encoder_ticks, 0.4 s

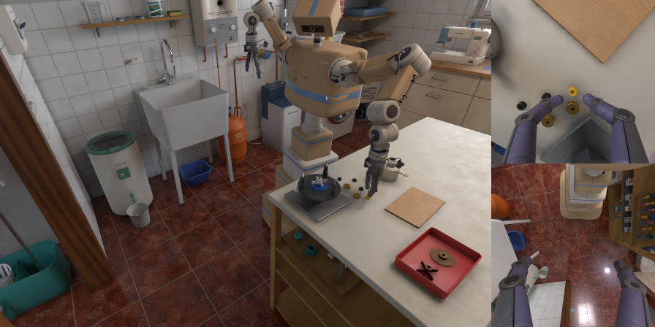R joints 148 0 -108 82 -84 58 76, 337 -84 335, 0 0 -100, 0 100 0, 126, tips 0 -74 146, 0 74 147. L joints 4 115 -44 97 -46 21 -30, 196 642 45, 0 0 -100, 56 83 0, 29, tips 0 23 146, 0 -23 147. Torso joints 465. Base. Camera 898 1207 702, -30 -78 -55, -92 39 -5
3734,2049,816,2984,1096,2709,2910,126,0,-74,146,0,74,147,2091,3361,1550,3149,1520,2286,1710,29,0,23,146,0,-23,147,465,0,0,2048

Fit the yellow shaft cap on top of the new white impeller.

3733,2049,816,2984,1096,2709,2910,126,0,-74,146,0,74,147,2092,3347,1540,3147,1531,2270,1710,20,0,17,144,0,-14,144,465,0,0,2048
